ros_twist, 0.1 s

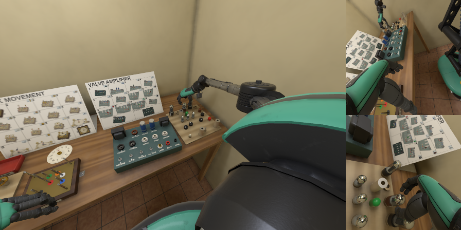R 554 -524 87, 11 -13 -98, 77 64 0, 41, tips 15 19 124, 24 75 125, 7 75 125, -10 40 66, -21 39 60. L 316 243 163, 0 0 -100, -26 97 0, 96, tips 15 12 123, 21 -106 124, 4 -106 125, -13 -107 122, -28 -104 102. Base. Head -37 42. Camera 74 -50 589, 58 -45 -68, -60 -80 1

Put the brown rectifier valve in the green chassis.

right_twist: {linear: {x: -0.002, y: 0.000, z: -0.046}, angular: {x: 0.00, y: 0.00, z: 0.00}}
right_gripper: {position: 0.041}
right_thumb: {thumb_x: 0.000, thumb_y: 0.000, thumb_z: 0.000}
right_index: {index_x: 0.000, index_y: 0.000, index_z: 0.000}
right_middle: {middle_x: 0.000, middle_y: 0.000, middle_z: 0.000}
right_ring: {ring_x: 0.000, ring_y: 0.000, ring_z: 0.000}
right_little: {little_x: 0.000, little_y: 0.000, little_z: 0.000}
left_twist: {linear: {x: 0.000, y: 0.000, z: 0.000}, angular: {x: 0.00, y: 0.00, z: 0.00}}
left_gripper: {position: 0.096}
left_thumb: {thumb_x: 0.000, thumb_y: 0.000, thumb_z: 0.000}
left_index: {index_x: 0.000, index_y: 0.000, index_z: 0.000}
left_middle: {middle_x: 0.000, middle_y: 0.000, middle_z: 0.000}
left_ring: {ring_x: 0.000, ring_y: 0.000, ring_z: 0.000}
left_little: {little_x: 0.000, little_y: 0.000, little_z: 0.000}
cmd_vel: {linear: {x: 0.000, y: 0.000}, angular: {z: 0.00}}
head: {pan: 0.00, tilt: 0.00}
